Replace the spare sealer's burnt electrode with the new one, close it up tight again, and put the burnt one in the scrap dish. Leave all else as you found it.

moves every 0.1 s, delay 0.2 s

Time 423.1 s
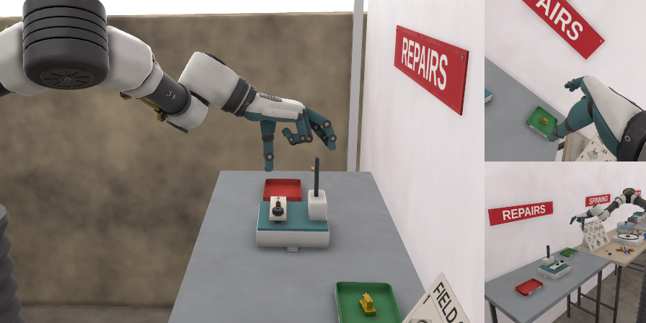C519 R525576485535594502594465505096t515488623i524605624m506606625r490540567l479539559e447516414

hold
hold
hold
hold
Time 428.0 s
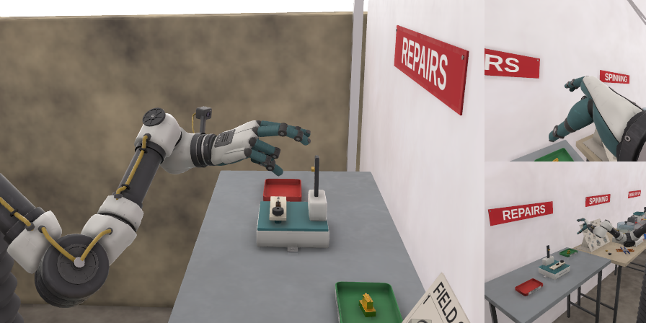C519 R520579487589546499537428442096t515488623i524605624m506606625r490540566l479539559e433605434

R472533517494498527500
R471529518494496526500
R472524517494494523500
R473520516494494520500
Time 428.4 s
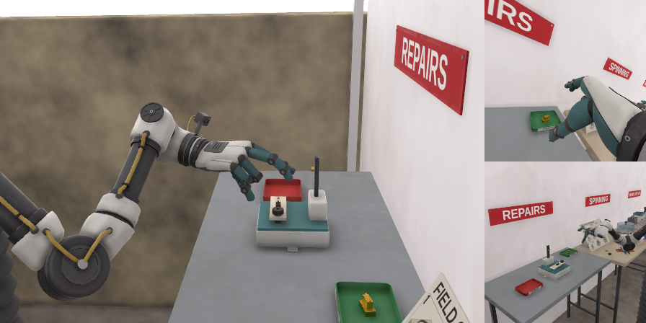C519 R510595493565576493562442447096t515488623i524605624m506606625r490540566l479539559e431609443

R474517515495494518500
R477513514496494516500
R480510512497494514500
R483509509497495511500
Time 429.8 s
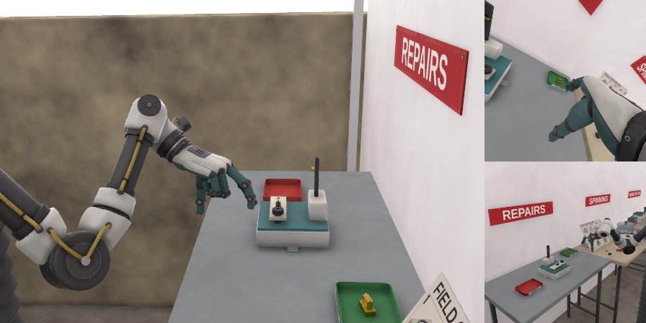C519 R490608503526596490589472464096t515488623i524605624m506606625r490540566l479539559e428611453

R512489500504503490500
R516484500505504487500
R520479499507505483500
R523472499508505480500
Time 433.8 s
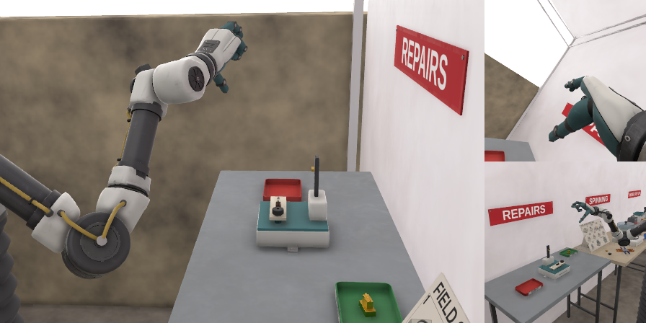C519 R494541537539546580522411540096t515488623i524605624m506606625r490540566l479539559e440600444

R500501500499501501500
hold
hold
R498500500
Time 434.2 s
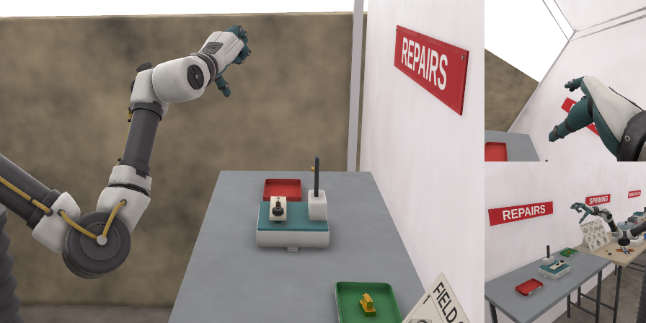C519 R495543536540549578526413542096t515488623i524605624m506606625r490540566l479539559e440600443

hold
B502501499
B507504496
B514509491
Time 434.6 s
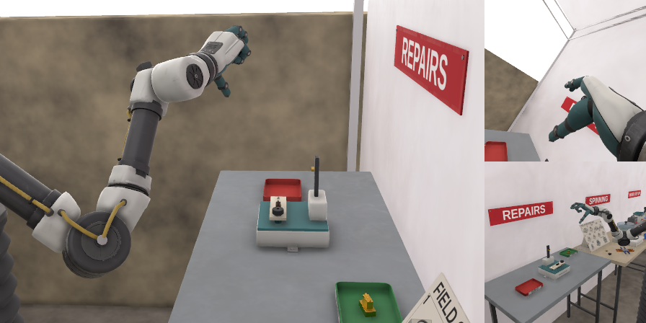C519 R495543536540549577527413542096t515488623i524605624m506606625r490540566l479539559e440600444

B521515487
B528519483
B534523479
B540526476
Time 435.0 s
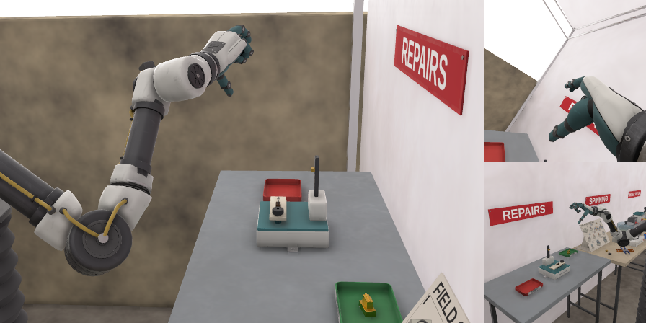C519 R497543538541549577528413541096t515488623i524605624m506606625r490540566l479539559e440600447

B544529473
B547530471
B550532469
B552533468
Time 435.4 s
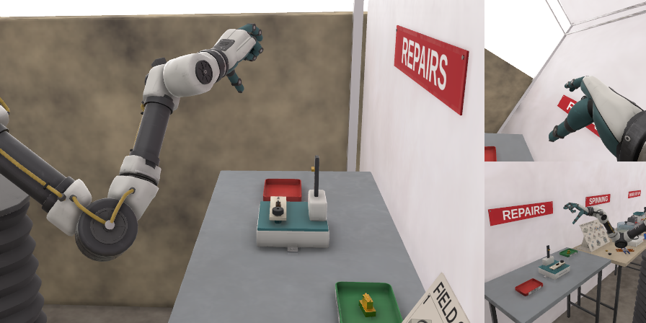C519 R504543546546549574530413539096t515488623i524605624m506606625r490540566l479539559e441600460

B553535467
B553534468
B552534468
B549532469
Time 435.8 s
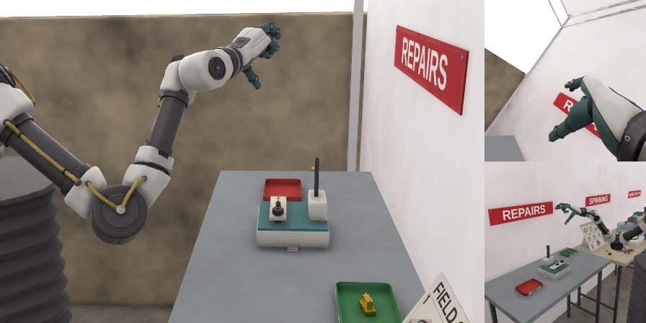C519 R514543556553549569534413536096t515488623i524605624m506606625r490540566l479539559e443600475

B545530472
R498499500 B541526475
B536523478
B531520481
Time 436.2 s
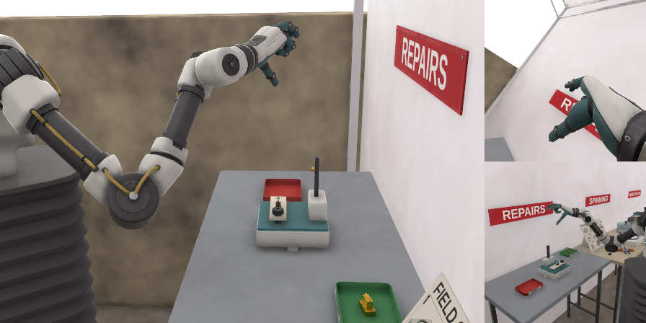C519 R525543565559549564537413533096t515488623i524605624m506606625r490540566l479539559e447600490

B524516485
B517512489
B510507494
hold
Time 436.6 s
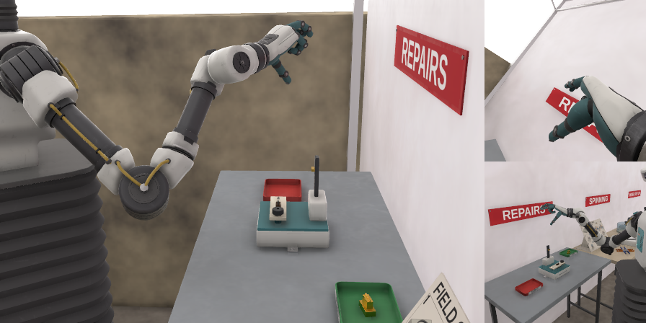C519 R533543570562549561539413531096t515488623i524605624m506606625r490540566l479539559e450600500

hold
hold
hold
hold
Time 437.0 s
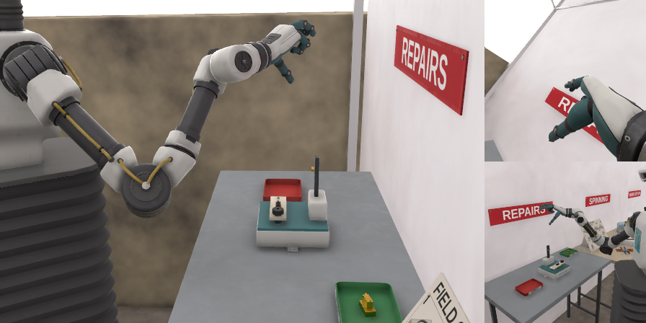C519 R534543571563549560539413531096t515488623i524605624m506606625r490540566l479539559e451600502

R496510498500506505500t500509501i500488501m500491500
R493520493500512509500t500512501i500485501m500488500
R490528490501516513500t500512501i500487500m500488500
R489527490501517513500t500512500i500489500m500488500
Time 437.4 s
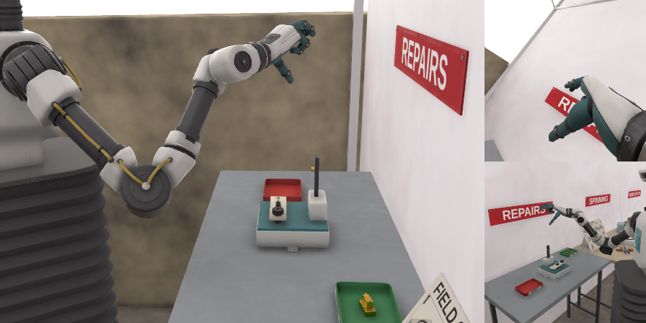C519 R533543570563550559541414530096t515489623i524603625m506605625r490540566l479539559e451600502

R489528490501517513500t500513500i500488500m500488500
R489528490500517513500t500513500i500494500m500488500
R489528490500516513500t500505500i500495500m500495500
R489527490500516513500t500504500i500498500m500495500
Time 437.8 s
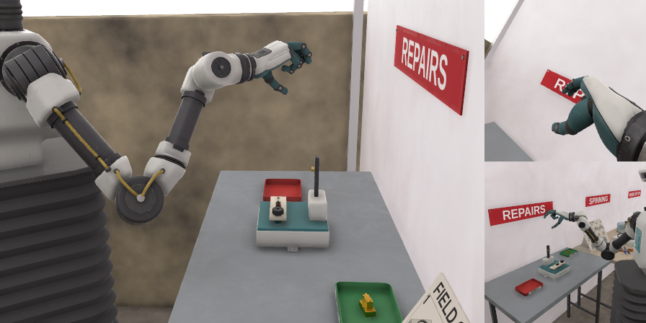C519 R530554566565560546560422517066t515506624i524585626m506588625r490540566l479539559e445608510

R489528489500516513500t500504500i500496500r500500499
R489528489500517513500t501521497i499489499m500489498r500500497l500500499
R489528490500517513500t500507499i500495499m500496499r500500499l500501500
R490528490500517514500t500496500i500502500m500501500r500500501l500500501
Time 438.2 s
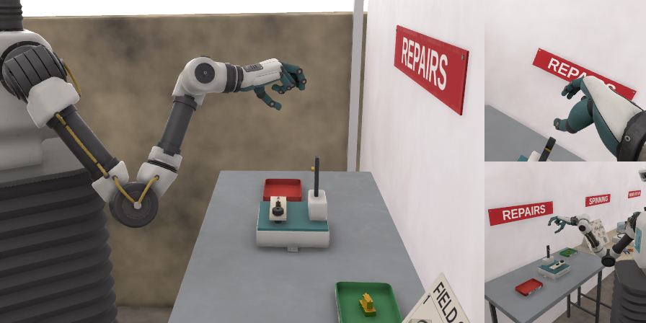C519 R526565561562571533574433502052t515513624i524580625m506581625r490540566l479539559e439614521

R491528490500517514500
R492527490500517513500t500492501
R493528490500516513500
R493528491501516513500
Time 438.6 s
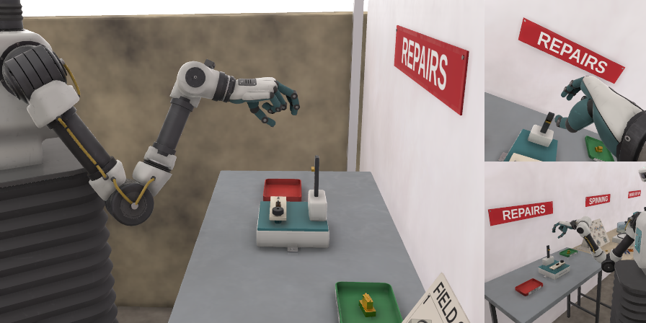C519 R522577556555581520584447484046t515517624i524578625m506578625r490540566l479539560e434617534

R494528491501516513500
R494528491500517513500
R496528492500517513500
R497528492500517513500
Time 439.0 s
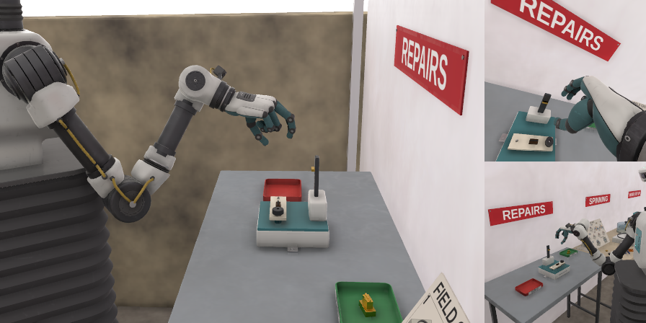C519 R519588552544589511586462465050t515514624i524579625m506579625r490540566l479539560e431618540

R499528492500517513500
R500528492500516513500
R502528493501516513500
R503528494501516513500
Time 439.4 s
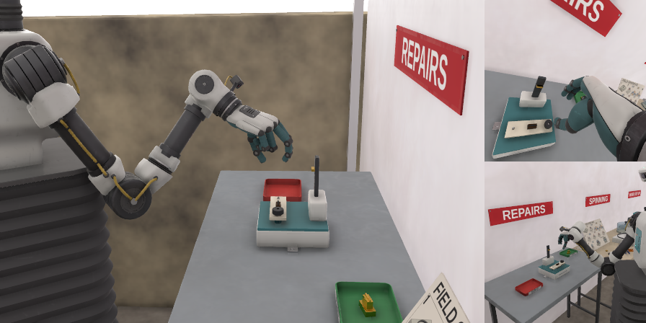C519 R517599548530595504581477446050t515514624i524579625m506579625r490540566l479539560e432617544

R503529495501517514500
R504528495500516513500
R505524496500514511500
R506520497500512509500
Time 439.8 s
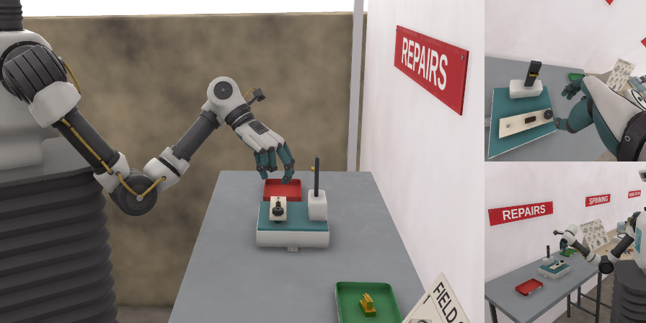C519 R518610545513599501570491430050t515514624i524579625m506579625r490540566l479539560e436615544

R504512499
R501505500500503503500
hold
R499499500500500500500
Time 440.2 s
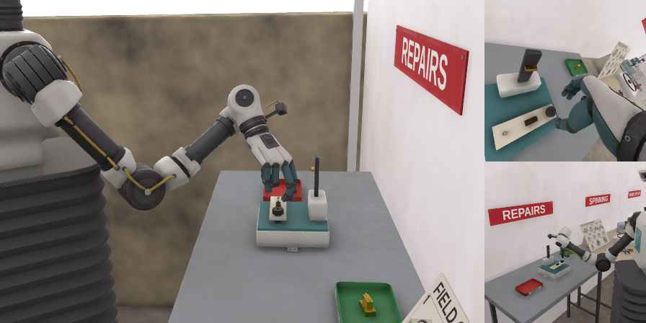C519 R520618544500600500559500419050t515514624i524579625m506579625r490540566l479539560e440612544

hold
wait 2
R499512505t500507500i500495500m500495500
R499524508500499499500
R499531508i500495500
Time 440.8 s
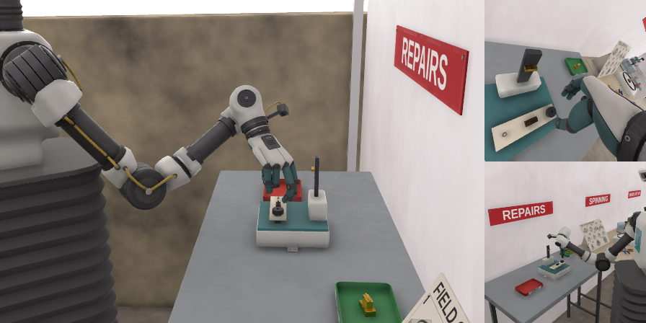C519 R520618544500600500559500419050t515514624i524579625m506579625r490540566l479539560e441612544

R499526504t500504500i500495500m500495500
R499516501t500504500i500495500
Ri500495500m500496500
Rt500504500i500495500m500495500
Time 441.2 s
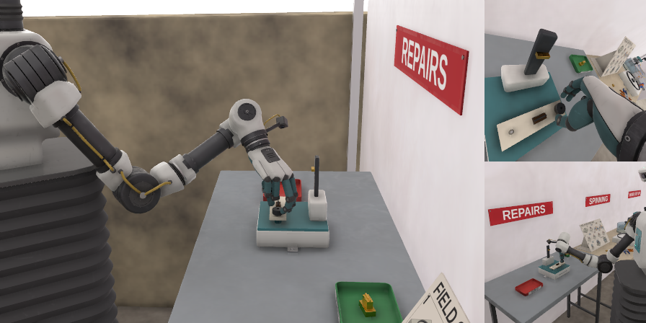C519 R520627546500600500559500419037t515521624i524573625m506574625r490540566l479539560e436615544

Rt500504500i500495500
Rt500504500i500495500m500496500
Rt500505500i500495500m500495500
Rt500499500i500495500
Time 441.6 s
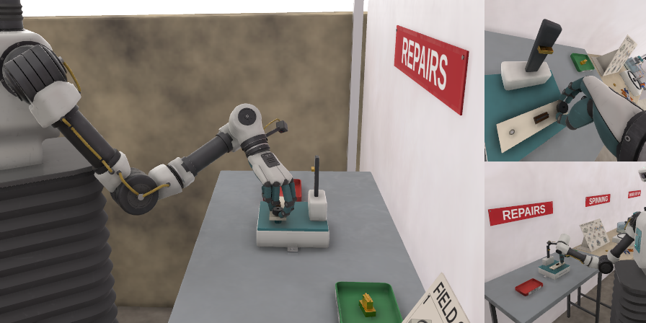C519 R520629546501600500559500419027t515525625i524567625m506568625r490540566l479539560e436615544

Ri500495500m500495500
Ri500500499m500495500
Ri500501500m500495500
Rt500510498i499495499m500497499r500500499l500500499
Rt502524493i498487497m500491495r500500497l500500498
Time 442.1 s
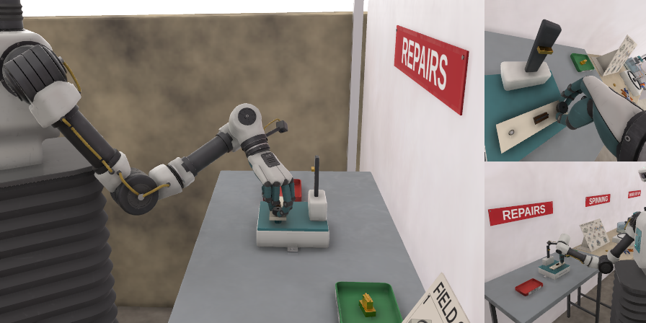C519 R520629546501600500559500419022t515524625i524562625m506562626r490540566l479539560e436615544

Rt502526492i498486496m500490494l501500497
Rt502526491i498487495m499489494r500500497
Rt503528490i497486494m499488494r500500497l501501497
R499500501500491500500r500500497
R500500501500475500500r500500497l500500498
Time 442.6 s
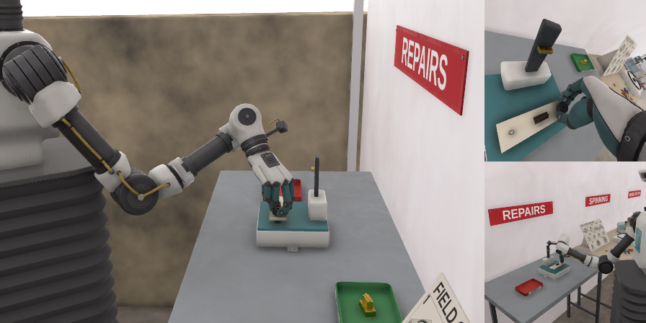C519 R520629546500600500559500419018t515527624i524560626m506561625r490540563l479539557e436615544

R500500501500462500500r500500497l500500498
R500500501500456500500
R499499501500463500500t502527490m500489495r500501497l500501498
R499499501500479500500t502529489i498485494m500488494l500501498
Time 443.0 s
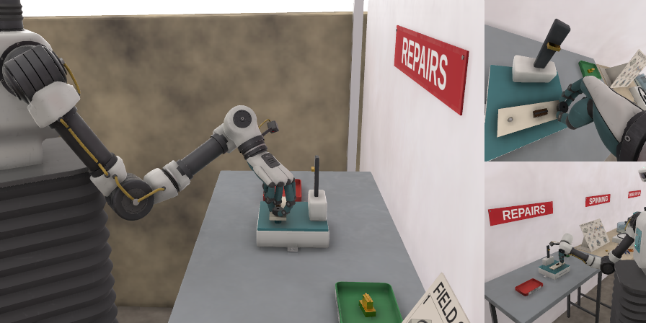C519 R520629546500600500578500438018t516528624i523561625m505561625r491540560l479540554e433618539

R499500501500493499500t502532487i498483493m500486493
Rt501527490i498485494m500489495r499501499l500501498
Ri498486495
Rr499501499l500501499
